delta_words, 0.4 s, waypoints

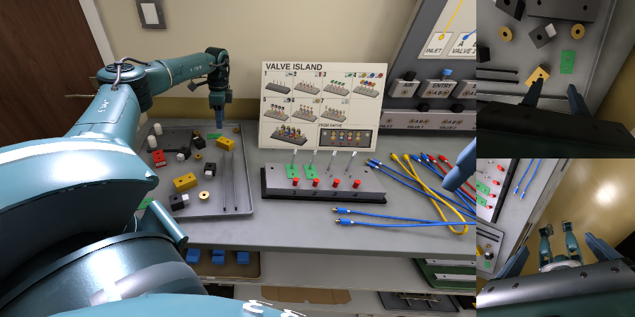R 264 147 101, 0 100 0, 70 0 -72, 110. L -63 366 650, 1 100 0, 8 0 100, 48. Base. Head 46 40. Camera 1353, 0 64 77, 100 0 0

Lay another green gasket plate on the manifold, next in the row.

R right 0 L left 31 down 28 away 26 ccw 10 E499500
